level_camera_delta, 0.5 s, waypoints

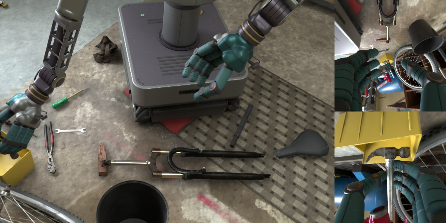R -580 1208 817, -60 59 -54, 67 1 -74, 16, tips 0 -24 231, 37 20 234, 0 20 234, -37 21 234. L 169 900 888, -56 81 -14, 9 -11 -99, 70, tips 0 50 232, 37 -48 235, 0 -48 235, -37 -47 234. Camera 1402, 5 76 65, 100 -7 0

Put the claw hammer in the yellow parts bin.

R489516500497505493486t500516493i500489496m500491497r500490496 L500500500500500500501t500500500i500500500m500500500r500500500
